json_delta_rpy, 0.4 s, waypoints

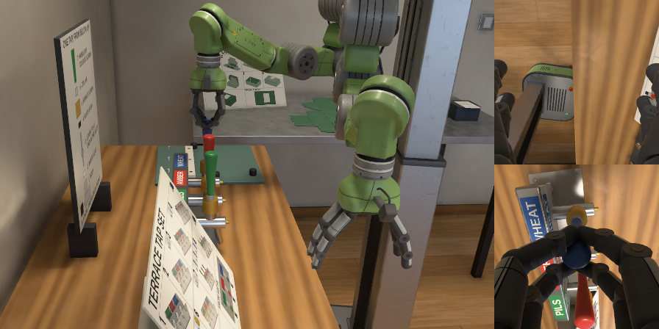R 436 87 251, 0 0 -100, -100 -10 0, 0, tips 20 -4 146, 18 6 146, -18 5 146, -18 -6 147. L 115 597 208, 0 0 -100, 99 13 0, 126, tips 18 74 147, 18 -74 147, -18 -74 147, -18 74 147. Base. Camera 278 1280 648, 4 -92 -39, -100 -6 4

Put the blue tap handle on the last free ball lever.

{"right": {"position": {"x": 0.0, "y": -0.5, "z": -1.4}, "rotation": {"roll": -0.1, "pitch": 0.0, "yaw": -51.8}, "thumb": {"thumb_x": -1.1, "thumb_y": 16.4, "thumb_z": -8.8}, "index": {"index_x": 0.0, "index_y": -26.8, "index_z": -15.2}, "middle": {"middle_x": 0.0, "middle_y": -24.7, "middle_z": -14.0}, "ring": {"ring_x": 0.0, "ring_y": 27.7, "ring_z": -15.9}}, "left": {"position": {"x": 0.1, "y": -0.3, "z": -0.7}, "rotation": {"roll": 0.2, "pitch": -0.1, "yaw": -0.3}}, "base": {"forward": -0.1, "left": -0.3, "turn_left": 0.0}}
